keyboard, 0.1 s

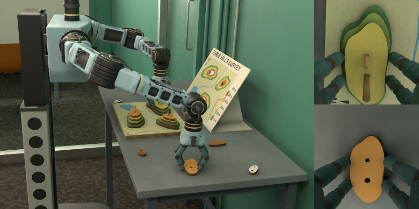R 134 685 1305, -1 100 0, 100 1 -2, 41, tips 19 -28 132, 19 30 131, -19 29 131, -19 -28 132. L 29 649 1825, 0 100 0, -91 0 -42, 58, tips 19 36 131, 19 -38 131, -19 -38 131, -19 35 131. Base. Camera 1521, 1 34 94, 100 -3 0

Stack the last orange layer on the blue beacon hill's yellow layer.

R> a1 r17 w3 q1 x17 thumb 0 7 -4 index 0 -10 -7 middle 0 -10 -7 ring 0 10 -7 L> r6 z12 index 0 1 0 middle 0 1 0
